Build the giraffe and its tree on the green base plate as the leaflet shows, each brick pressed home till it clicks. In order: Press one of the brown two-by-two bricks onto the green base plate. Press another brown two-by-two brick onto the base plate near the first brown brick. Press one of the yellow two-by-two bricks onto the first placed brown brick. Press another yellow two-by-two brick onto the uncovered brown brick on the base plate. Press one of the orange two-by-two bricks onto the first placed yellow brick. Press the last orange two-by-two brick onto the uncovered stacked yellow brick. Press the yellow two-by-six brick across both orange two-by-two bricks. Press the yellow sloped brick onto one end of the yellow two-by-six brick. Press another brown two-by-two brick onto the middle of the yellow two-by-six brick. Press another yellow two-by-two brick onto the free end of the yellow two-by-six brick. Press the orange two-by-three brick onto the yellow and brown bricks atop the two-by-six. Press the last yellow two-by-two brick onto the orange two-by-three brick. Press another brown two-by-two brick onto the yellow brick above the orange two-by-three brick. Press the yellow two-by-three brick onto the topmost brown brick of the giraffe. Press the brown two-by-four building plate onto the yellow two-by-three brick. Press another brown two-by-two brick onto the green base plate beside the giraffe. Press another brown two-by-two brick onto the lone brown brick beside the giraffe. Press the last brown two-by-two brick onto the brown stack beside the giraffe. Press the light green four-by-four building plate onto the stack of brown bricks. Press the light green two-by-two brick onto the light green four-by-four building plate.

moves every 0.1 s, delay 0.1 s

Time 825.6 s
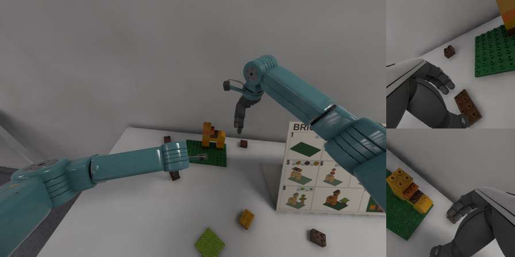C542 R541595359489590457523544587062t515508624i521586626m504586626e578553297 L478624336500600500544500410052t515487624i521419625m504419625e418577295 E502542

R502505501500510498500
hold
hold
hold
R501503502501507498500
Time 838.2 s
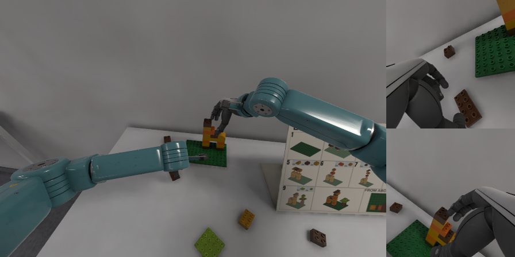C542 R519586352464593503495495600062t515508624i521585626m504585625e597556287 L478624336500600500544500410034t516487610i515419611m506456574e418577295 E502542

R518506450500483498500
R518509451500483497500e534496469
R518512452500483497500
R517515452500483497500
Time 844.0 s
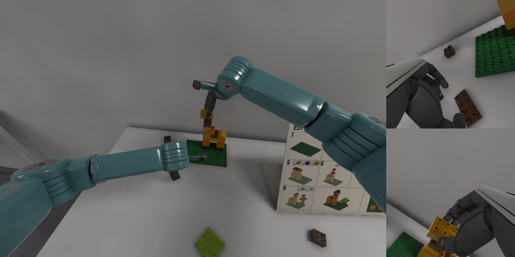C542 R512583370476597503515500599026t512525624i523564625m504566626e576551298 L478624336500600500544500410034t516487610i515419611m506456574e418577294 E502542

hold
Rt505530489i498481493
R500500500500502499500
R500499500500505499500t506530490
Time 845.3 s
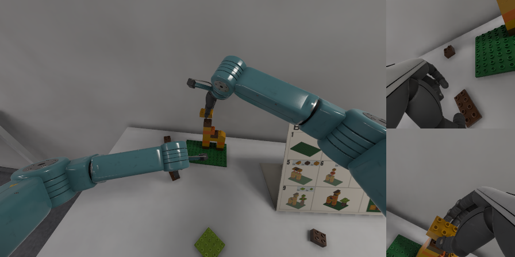C542 R512583370478597506526500597026t514525624i521565626m504566625e573550299 L478624336500600500544500410034t516487610i515419611m506456574e418577295 E502542

R501514500500494502500
R500510500
R500508500
R500507500
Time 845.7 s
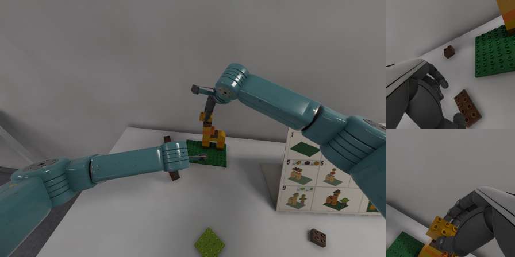C542 R512588370476597504518500598026t515525624i521565626m504566625e575553297 L478624336500600500544500410034t516487610i515419611m506456574e418577294 E502542

R501507500
R501508499
R502510499
R502512499
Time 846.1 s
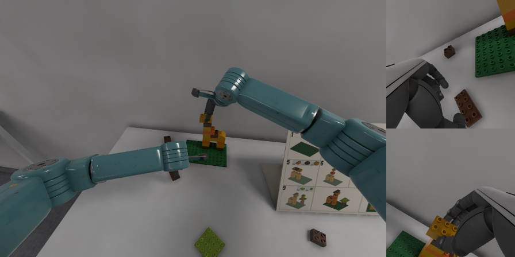C542 R512590370475597505518500598026t515525624i522565626m504566625e576554297 L478624336500600500544500410034t516487610i515419611m506456574e418577295 E502542

R502510499
hold
hold
R501504499t502517496i499489497m500494498 L501512501
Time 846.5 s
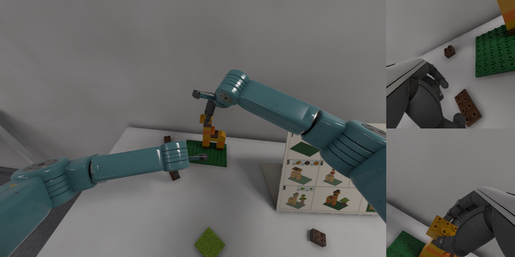C542 R512591370475597505518499598026t515525624i522565626m504566625e576555297 L478624336500600500544500410034t516487610i515419611m506456574e418577295 E502542

R500500500t499500500i500499500m500499500 L501523501e501506497
R499499500t500499500i500501500m500501500 L500524501
R500498500t500499500i500502500m500502500 L500517500
R500497500t501499500i500502500m500502500 L500510499
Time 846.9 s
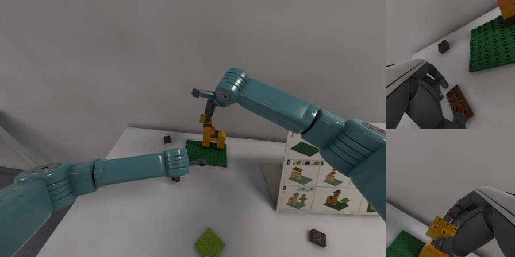C542 R512590370476597504518500598030t515522625i522566626m504567625e576554297 L478632336500600500544500410034t516487610i515419611m506456574e418579293 E502542

R500495500t501498500i500503500m500503500 L500506500
R500487500t501494500i500509500m500508500
R500479499t500490500i500513500m500513500
R504473493t500488500i500515500m500515500e506484501
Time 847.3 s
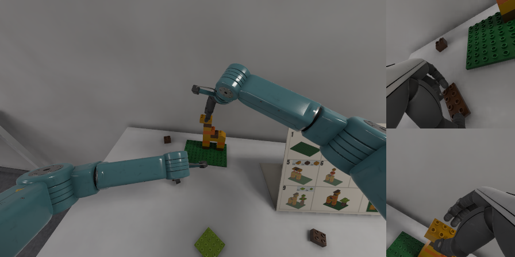C542 R512586370476597504518500598040t516518625i522573626m504573625e576553297 L478634336500600500544500410035t515487610i515419611m506456574e419580293 E502542

R510471485499501499500m500510500
R522469478499503499500 L499502500500499500500
R531471474499503499500 Lt500500501
R537474472499503498500
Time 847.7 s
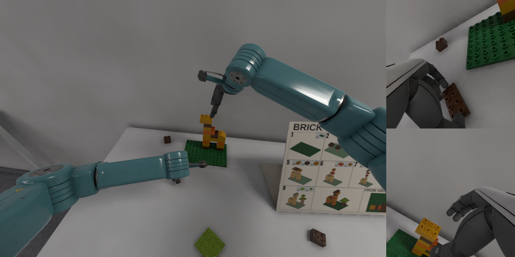C542 R518574363477597505521500598062t515508625i522585626m504585626e581547297 L478634336500600500544500410035t515487610i515419611m506456574e419580293 E502542

R540479471498503498500
R543483471498502498500e537491481
R545486472498502498500e539492477
R546489473498503498500e539494473
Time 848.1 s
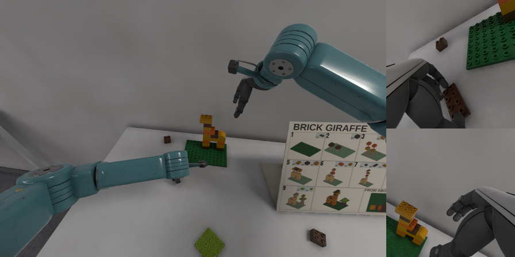C542 R535565350479598504524501597062t515508625i522585626m504585625e596544290 L478634336500600500544499410034t515487610i515419611m506456574e419580293 E502542

R546491473
R547493473499503498500
R548495473499503498500 Lt500499501
R547497474498503498500
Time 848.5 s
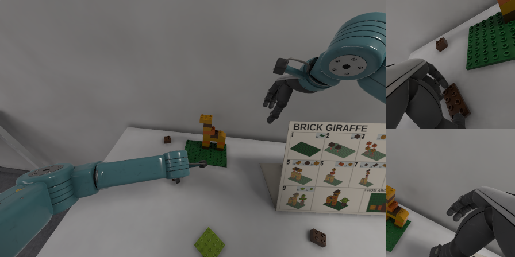C542 R552562340481598504528501596062t515508625i522585626m504585625e612542277 L478634336500600500544499410034t515487610i515419611m506456574e419580293 E502542

R547498475498502498500
R548499475499502498500
R548500475499503499500
R548501475499503499500
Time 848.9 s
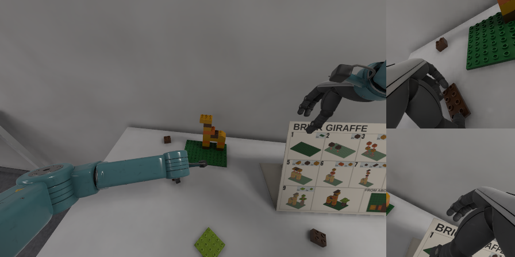C542 R572561329484599503531502595062t515508625i522585626m504585625e624541259 L478633336500600500544499410034t515487610i515419611m506456574e419580293 E502542

R548503476498503498500
R548504476499503498500
R548505477499503498500 Lt501500500
R548507477499502498500
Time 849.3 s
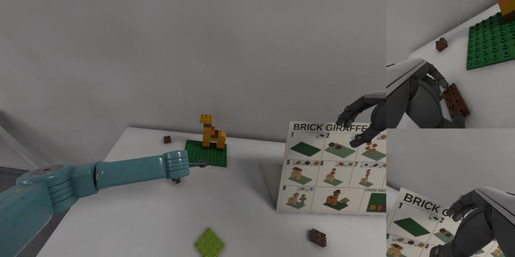C542 R595562317486599503536502593062t515508625i522585626m504585625e631539237 L478633336500600500544499410034t515487610i515419611m506456574e419580293 E502542

R548508477499502498500
R548510477499503498500e497490455
R548511478499503498500e495493460
R548513479499503498500e494495465 L500502500
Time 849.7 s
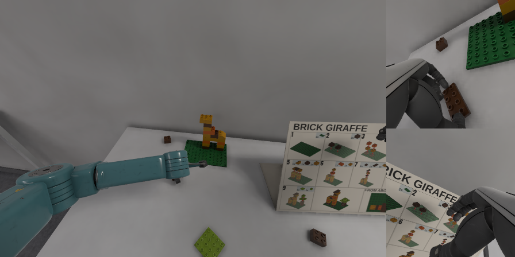C542 R616566306489599502540503592062t515508625i522585626m504585625e631533216 L478634336500600500544499410034t515487610i515419611m506456574e419580293 E502542

R548514479499503498500
R547516479500503498500
R546518480500503498500
R546520481499503498500
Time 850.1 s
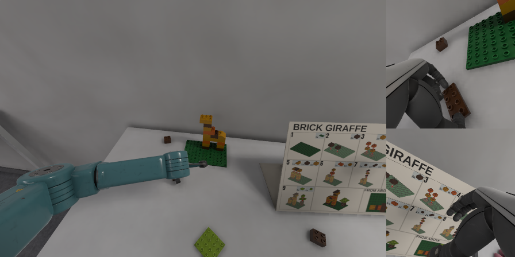C542 R636572297492600502543502590062t515508625i522585626m504585625e628531203 L478634336500600500544500410034t515487610i515419611m506456574e419580293 E502542

R546522482499503498500
R545525483
R543528484500502498500e499505497
R542531486500503498500e501507501
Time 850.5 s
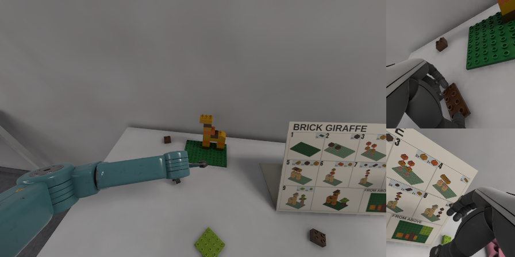C542 R655582289494600501546502589062t515508625i522585626m504585625e626530198 L478634336500600500544500410034t515487610i515419611m506456574e419580293 E502542

R540533488499503497500e503507506
R537537490499503497500
R533541491500503498500
R529545494500503498500
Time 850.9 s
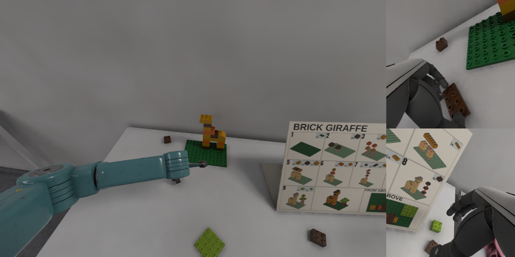C542 R670594284497600500550501587062t515508625i522585626m504585625e627533200 L478634336500600500544500410034t515487610i515419611m506456574e419580293 E502542

R525546497499503498500 Lt501501501
R517540500499502498500
R510531502500502498500
R505517501
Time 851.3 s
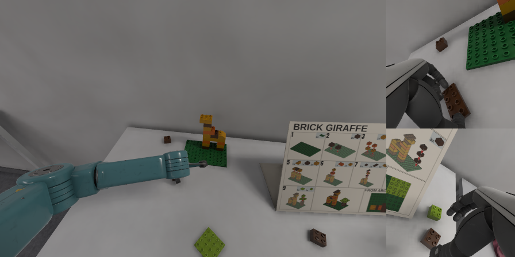C542 R680613282499600500553501585062t515508625i522585626m504585625e630537208 L478634336500600500544500410034t515487610i515419611m506456574e419580293 E502542

R502506500
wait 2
Lt501496497i501505496
Lt501495496
Li500499500
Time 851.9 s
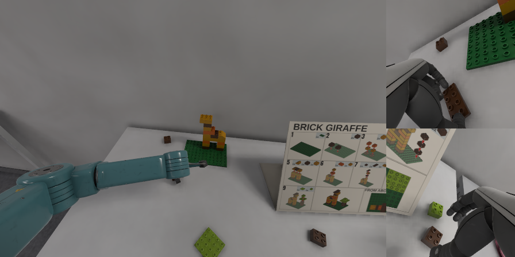C542 R681617283500600500554500584062t515508625i522585626m504585625e631538210 L478634336500600500544500410033t515486610i515420611m506456574e419580293 E502542

Lt499497500i500503499
Lt500491500i502512497m500500497
Lt501484498i503519493
Lt502481495i503519493m500500497
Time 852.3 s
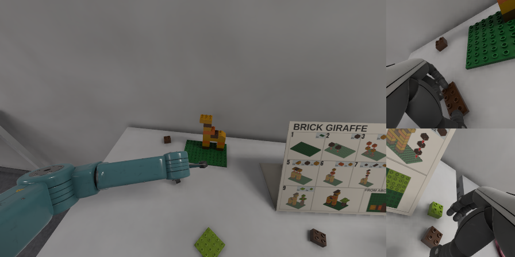C542 R681617283500600500554500584062t515508625i522585626m504585625e631538210 L478634336500600500544500410030t516484608i516422609m506456573e419580293 E502542

Lt502480495m500500497
Lm500500497
Lm500500497
Lm500500497
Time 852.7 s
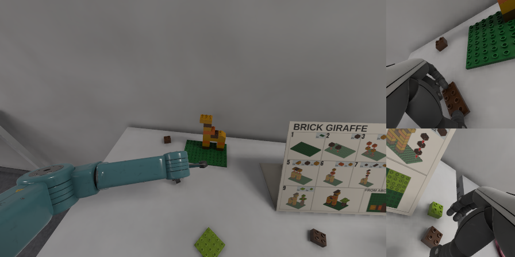C542 R681617283500600500554500584062t515508625i522585626m504585625e631538210 L478634336500600500544500410029t516484609i516422609m506456569e419580293 E502542

hold
Lm501500497
hold
Lm500500497
hold
L500499500
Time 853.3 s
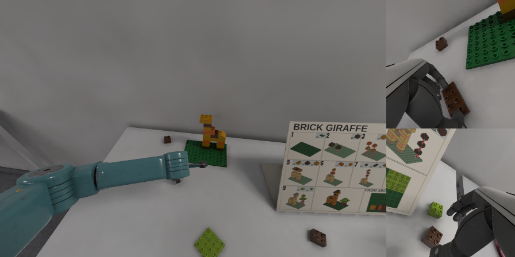C542 R681617283500600500554500584062t515508625i522585626m504585625e631538210 L478634336500600500544500410029t516484609i516422609m506456564e419580293 E502542

L500497500t501480494m500499499
L500493500
L500489500
L500483500
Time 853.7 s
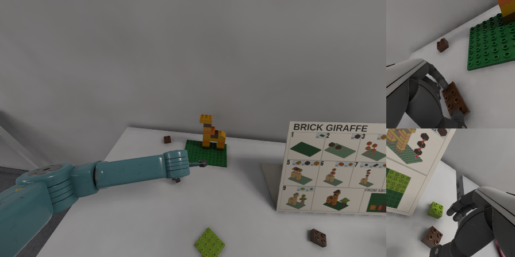C542 R681617283500600500554500584062t515508625i522585626m504585625e631538210 L478632336500600500544500410030t516484609i516422609m506455563e419580293 E502542

L500476501500501500500
L503469503500504500500
L506463506499507500500e498480511
L509455510500510500500e500474513
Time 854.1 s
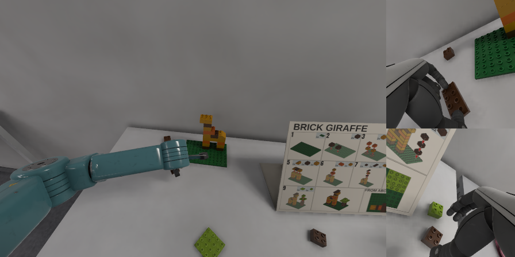C542 R681617283500600500554500584062t515508625i522585626m504585625e631538210 L479621337500600500541500409030t516484609i516422609m506455563e418576295 E502542

L512450512500513500500e502472514
L516449515500514500500e506472514
L519450518500514500500e511472513
L523453523500513500500e516471512
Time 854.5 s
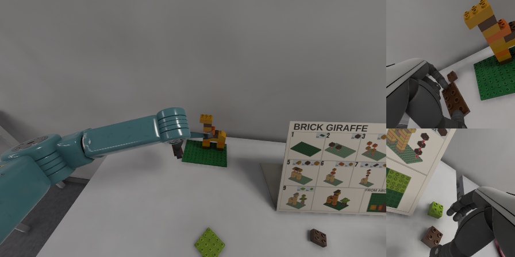C542 R681617283500600500554500584062t515508625i522585626m504585625e631538210 L485600342500600500523500403030t516484609i516422609m506455562e419565300 E502542

L526457526500513500500
L530464530500513500500
L534472534500513499500
L537483537500513499500
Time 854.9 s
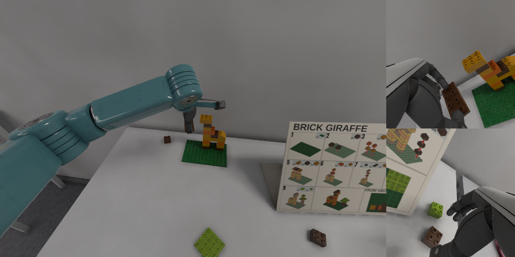C542 R681617283500600500554500584062t515508625i522585626m504585625e631538210 L496583354500600499504499400030t516484609i516422609m506455562e428553305 E502542

L538492538501513500500
L532501532501511500500
L524506524501508500500
L512506514501505499500
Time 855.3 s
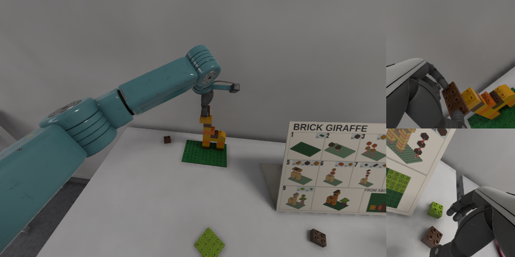C542 R681617283500600500554500584062t515508625i522585626m504585625e630538210 L510580366500600499489498401030t516484609i516422609m506455562e445547306 E502542

hold
L500502501
hold
hold
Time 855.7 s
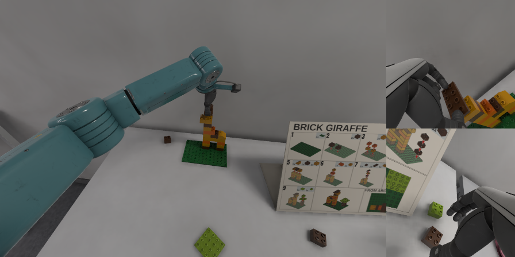C542 R681617283500600500554500584062t515508625i522585626m504585625e631538210 L513582370500600499484499401030t516484609i516422609m506455562e449547306 E502542

hold
L500508498t501480493i503519494
L500514496
L500515497500501500500
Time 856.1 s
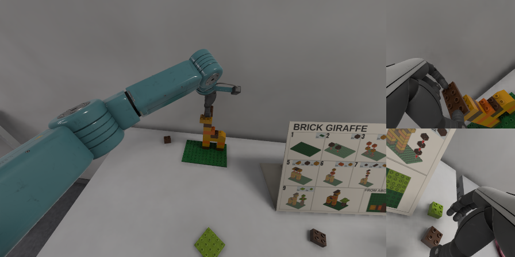C542 R681617283500600500554500584062t515508625i522585626m504585625e631538210 L513583370500600499484499401030t516483609i516422609m506455562e449547306 E502542

L500510499
L500508500
L500507500
L500507500
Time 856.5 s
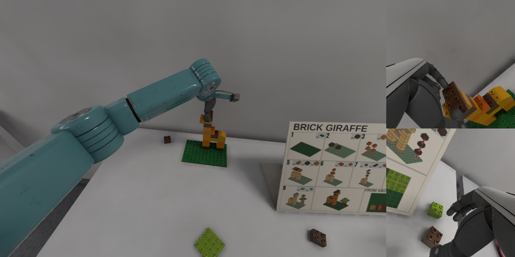C542 R681617283500600500554500584062t515508625i522585626m504585625e631538210 L513588369500600499483499401029t516482608i515421610m506455562e448550305 E502542

L499509499
L498512499
L498515499t501483495
L498515499t501483496i504520492
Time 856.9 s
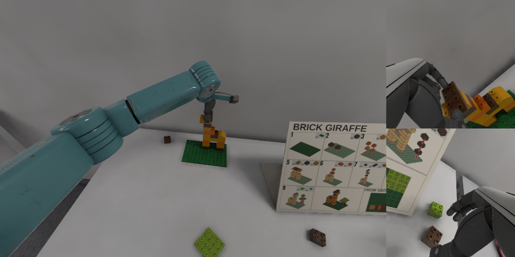C542 R681617283500600500554500584062t515508625i522585626m504585625e631538211 L513588369501600501483501401029t517482608i515420609m506455562e447551306 E502542

hold
Lt500484498i503519494
hold
Lt500485498
L499510499t501484498
L500503500t501483497i503520494e502496501
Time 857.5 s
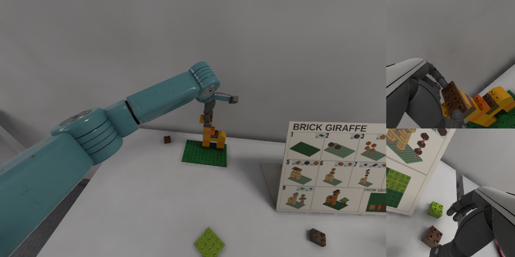C542 R681617283500600500554500584062t515508625i522585626m504585626e631538211 L513589369501600501483501401030t517483607i516420608m506455562e447552306 E502542

L500500500t501482497
hold
L499501499t500481495
hold
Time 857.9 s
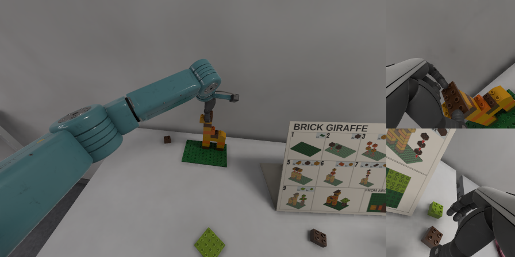C542 R681617283500600500554500584062t515508625i522585626m504585625e630538210 L513588369501600500483500401030t517483609i516421608m506455562e447550305 E502542

L499504499
L499506499
L499509499
L498512499
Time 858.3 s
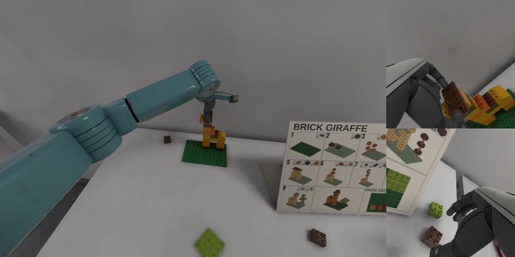C542 R681617283500600500554500584062t515508625i522585626m504585625e630538210 L513589369501600500483500401030t516483609i516421608m506455562e447551306 E502542

L498511499
hold
hold
R490495500500494500500 L499505500t500486497i502516496
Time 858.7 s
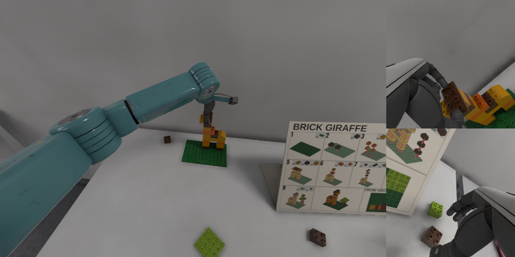C542 R681617283500600500554500584062t515508625i522585626m504585625e630538211 L513589369501600500483500401030t516483608i516421608m506455562e446551306 E502542

R480490499500488500500 L500499500t500495499i501506499
R470489498500484500500 L500496500t500500501i500500501
R463491498500482500500 L500493500t500502502i500498503
R460494498500481501500 L500489500t500502503i500497504
